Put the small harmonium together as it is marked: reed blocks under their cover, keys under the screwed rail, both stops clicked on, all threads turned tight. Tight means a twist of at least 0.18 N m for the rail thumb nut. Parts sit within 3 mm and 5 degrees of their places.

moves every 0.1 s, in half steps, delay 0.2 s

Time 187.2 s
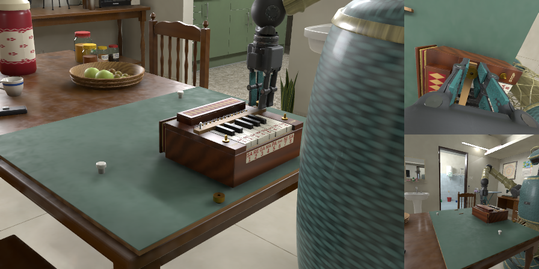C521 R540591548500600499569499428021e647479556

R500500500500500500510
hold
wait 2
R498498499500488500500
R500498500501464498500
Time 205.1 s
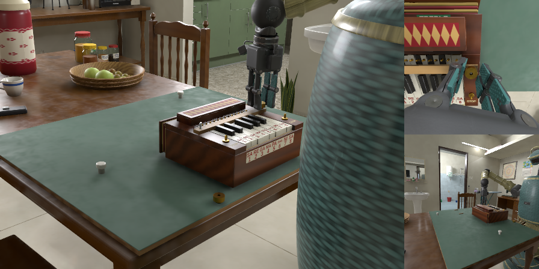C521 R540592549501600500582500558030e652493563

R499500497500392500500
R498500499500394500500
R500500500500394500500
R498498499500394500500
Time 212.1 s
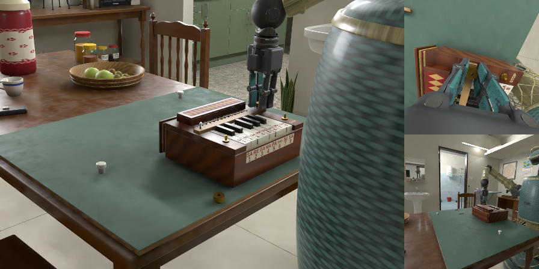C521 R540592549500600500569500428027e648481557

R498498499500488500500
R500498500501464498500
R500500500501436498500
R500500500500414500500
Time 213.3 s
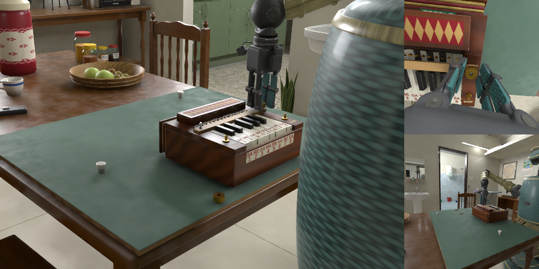C521 R540592549500600500576500566031e653495564

R498500499500394500500
R500500500500392500500
R500498500500392500500
R501500498500394500500
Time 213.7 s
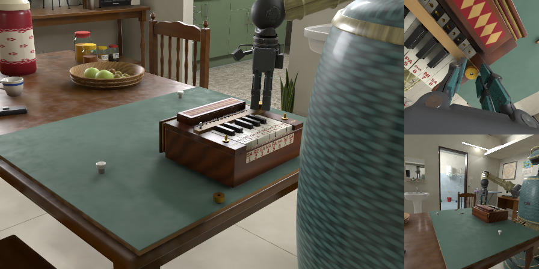C521 R540592549501600500506500600031e654500566

R499500497500394500500e505526510
R498500499500392500500
R498500499500392500500
R500500500500394500500
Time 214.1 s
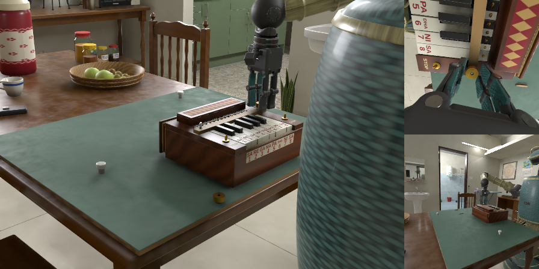C521 R540592549501600500433501574031e655505568

R501500498500396500500
R498500499500396500500
R498500499500396500500
R498500499500398500500
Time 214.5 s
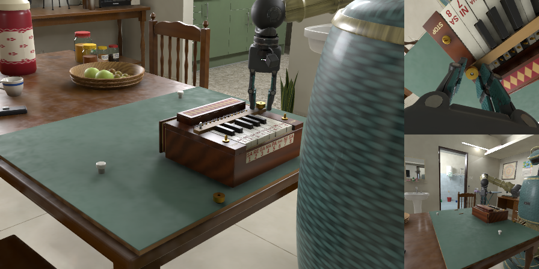C521 R541592549501600500401501515031e656509569

R500498500502400501500
R500498500502398501500
R499500497500400500500
R499500497500414500500
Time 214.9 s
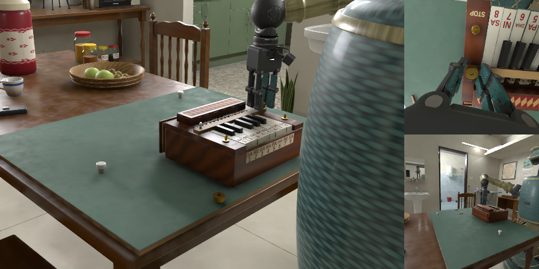C521 R541592549500600500424500435031e656512570

R500500500500434500500
R500500500500462500500e501510503
R498500499500486500500
hold
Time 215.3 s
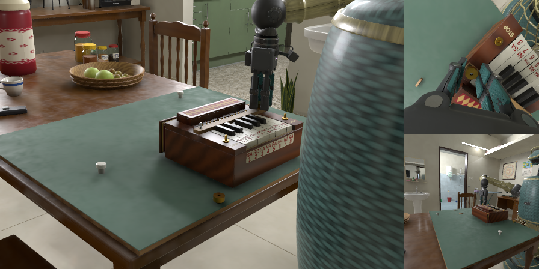C521 R541592549500600500469500405031e657514571

R499498497500500500469
hold
hold
hold
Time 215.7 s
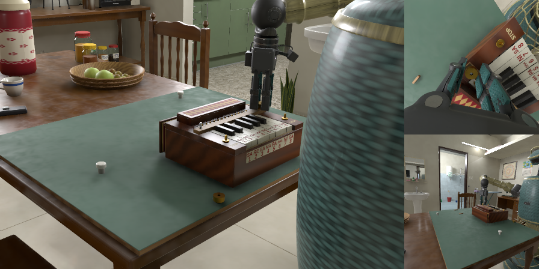C521 R540592549500600500475500403025e657515571

R500500500500506500500
R500500500500528500500
R500500500500554500500
R500500500500578500500
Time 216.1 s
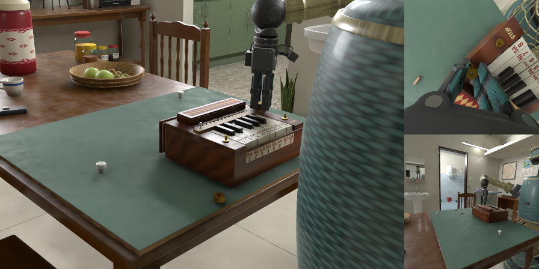C521 R540592549500600500471500404021e657515571

R500500500500594500500
R500500500500602500500
R500500500498602499500e495490497
R500500500498602499500
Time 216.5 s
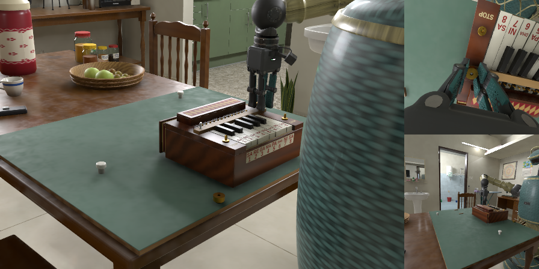C521 R540592549500600500422500438021e657512570

R500500500500602500500
R500500500500604500500
R500500500500602500500
R500500500500604500500e498488496
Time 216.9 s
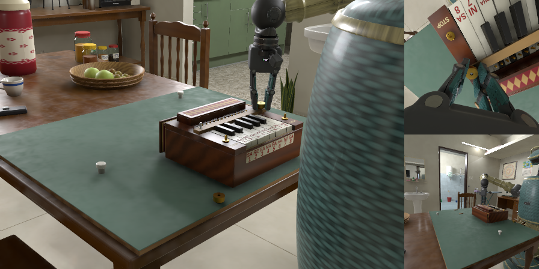C521 R540592549500600500400500509021e656509569

R500500500500604500500
R500500500500604500500
R500500500500604500500
R500500500500604500500
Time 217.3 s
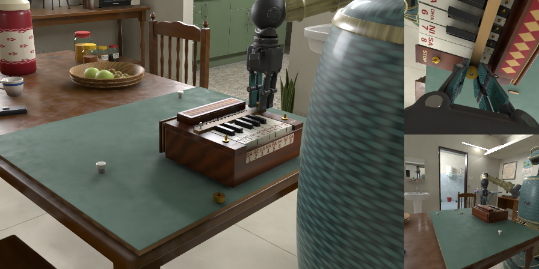C521 R540592549500600500434500575021e655506568

R500500500500604500500e497484493
R500500500500602500500
R500500500500602500500
R500500500500598500500
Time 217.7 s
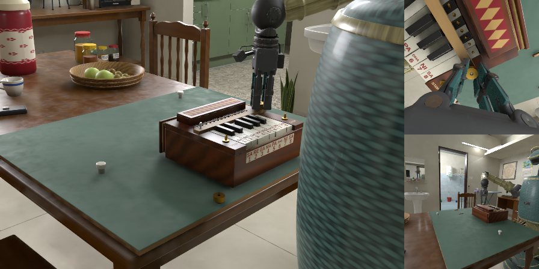C521 R540592549500600500506500600021e655502567

R500500500500584500500
R500500500500570500500
R500500500500558500500
R500500500500548500500e499494497
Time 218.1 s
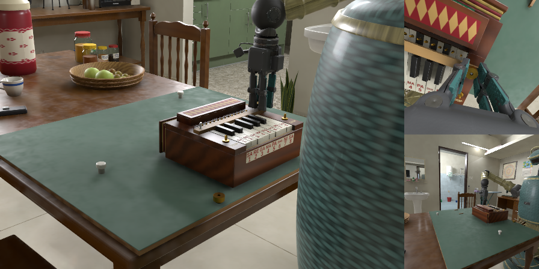C521 R540592549500600500566500575021e653497565

R500500500500546500500
R500500500500546500500
R500500500500546500500
R500500500500546500500
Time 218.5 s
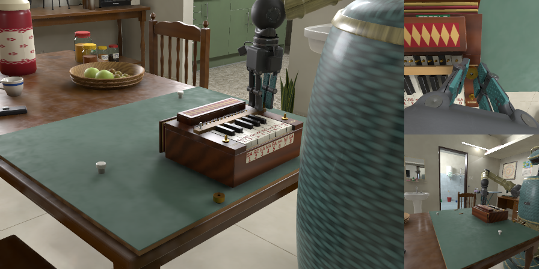C521 R540592549500600500589500545021e653495564

R500500500500546500500
R500500500500546500500
R500500500500546500500
R500498500500542500500
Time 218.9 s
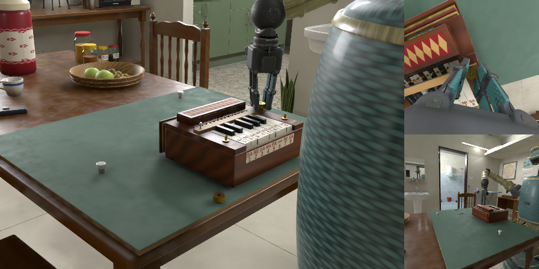C521 R540592548500600500599500513021e652492562

R502498501500532500500
R500500500500488500500
hold
hold
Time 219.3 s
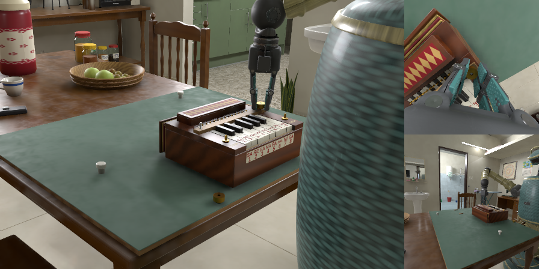C521 R540592548500600500599500488020e651489561

hold
hold
R500500500500508500500
R500500500500518500500
R500500500500522500500
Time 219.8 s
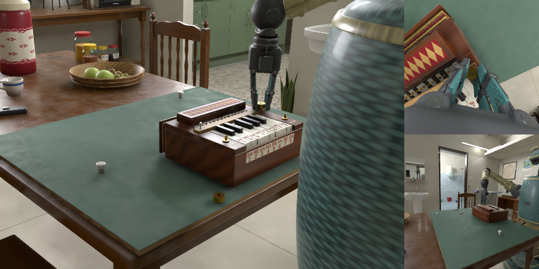C521 R540592548500600500600500497020e651490561

R500500500500520500500
R500500500500514500500
hold
hold
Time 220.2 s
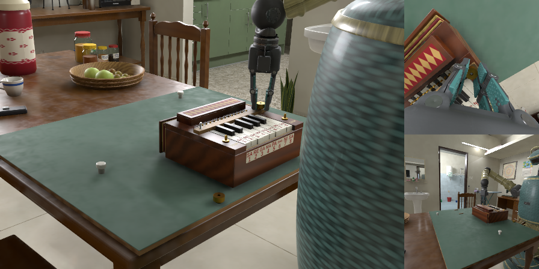C521 R540592548500600500599500485020e651488561

R500500500500502500510
hold
hold
hold
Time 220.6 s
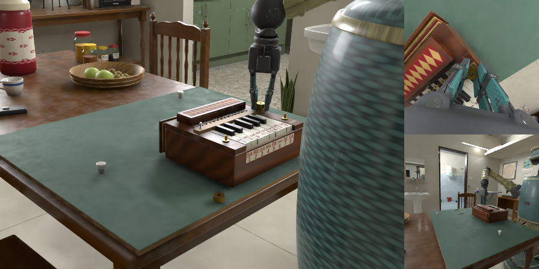C521 R540592548500600499599500483021e651488560

hold
hold
R498486499
R499474494
R492460478501492498500
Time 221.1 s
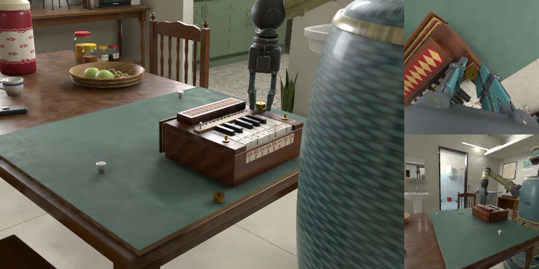C521 R540593549500600499598500482030e651488560

R485454457501482498513
R473468428500466500500
R466490402500450500500e444476502
R460504391500436500500
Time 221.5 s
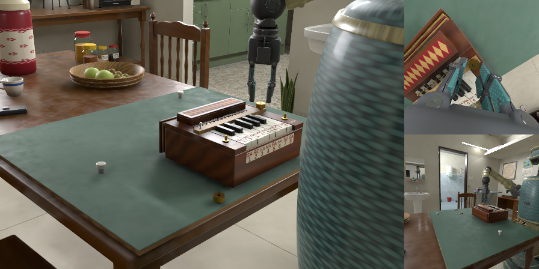C521 R539585544501600500599499488031e650484558

R459506390500428500500
R460504391497426501500
R461502390497426501500
R461504390497426501500
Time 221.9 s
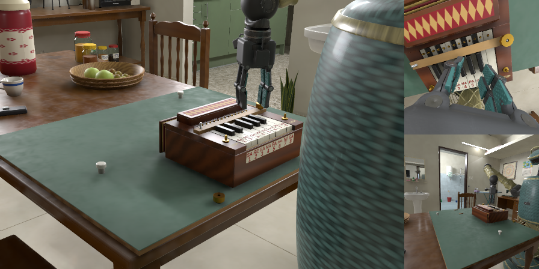C521 R531584523501600501595499532043e635478558

R460504389499426502500
R460504389499424502500
R461504390498424499500e386496489
R462514392498426499500
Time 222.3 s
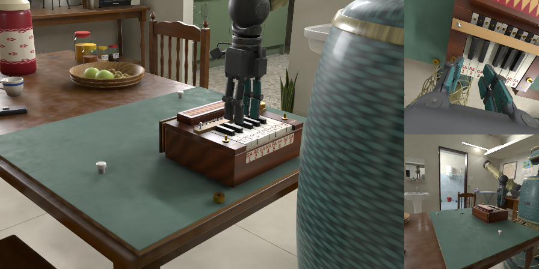C521 R523584499500600501564499577043e613472556

R462532400497428501500
R469560418497428501500
R477584443497430501500
R488590471497440501500
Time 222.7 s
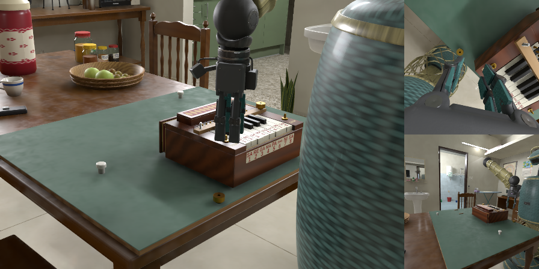C521 R515588477500600501514499599043e587472552

R496580488497456501500
R499556497499474502500
R502534501499488502500
R500514500
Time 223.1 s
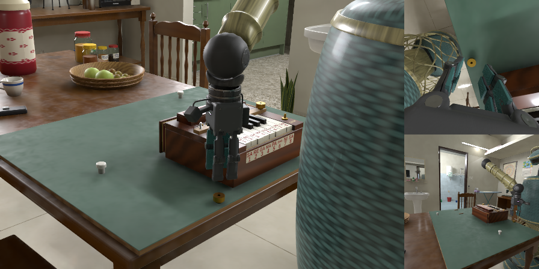C521 R512605469500600500472500596043e567481553

R501504498500500500500
hold
hold
R497510501
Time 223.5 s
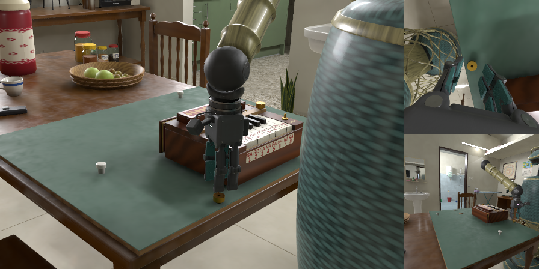C521 R512610469500600500466500594043e564484553

R497522501
R497536501
R498540499e470526502
R498530499e477522502
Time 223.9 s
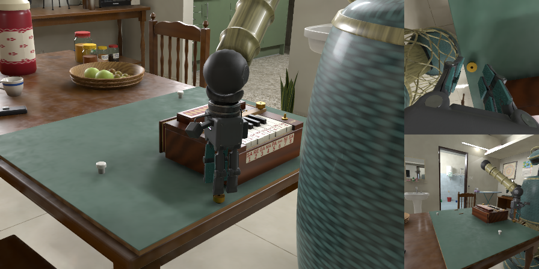C521 R511612469500600500467500594043e562485553

R500518500
hold
hold
R498500499
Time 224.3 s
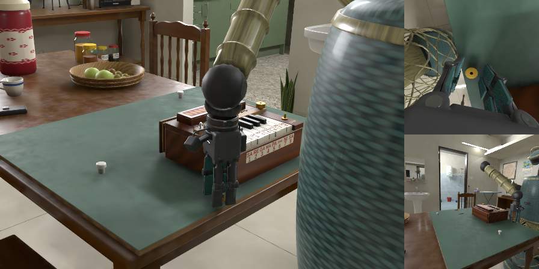C521 R511618469500600500467500594043e558489554

R498500499500500500471
hold
hold
hold
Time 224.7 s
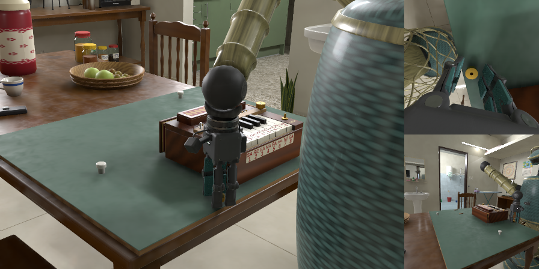C521 R511619469500600500467500594037e557489553

hold
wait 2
R500500500500500500504
hold
hold
